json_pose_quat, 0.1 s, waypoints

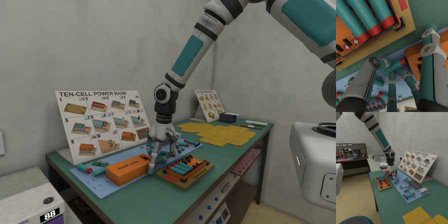R 567 31 22, 9 -1 -100, 100 1 9, 16, tips 0 -16 147, 100 -33 140, 9 14 146, -8 13 146, -100 -32 139. Base. Camera 221 526 305, 53 -83 -16, -84 -54 3
{"arm": {"position": [0.567, 0.031, 0.022], "rotation": [0.035, 0.704, 0.709, 0.027], "gripper": 0.016, "thumb": [0.000, -0.016, 0.147], "index": [0.100, -0.033, 0.140], "middle": [0.009, 0.014, 0.146], "ring": [-0.008, 0.013, 0.146], "little": [-0.100, -0.032, 0.139]}, "base": [0.000, 0.000, 0.000]}

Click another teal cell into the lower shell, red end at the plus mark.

{"arm": {"position": [0.567, 0.031, 0.028], "rotation": [0.034, 0.709, 0.704, 0.027], "gripper": 0.002, "thumb": [0.000, -0.007, 0.141], "index": [0.098, -0.032, 0.141], "middle": [0.006, 0.008, 0.143], "ring": [-0.005, 0.005, 0.143], "little": [-0.094, -0.030, 0.143]}, "base": [0.000, -0.001, 0.001]}
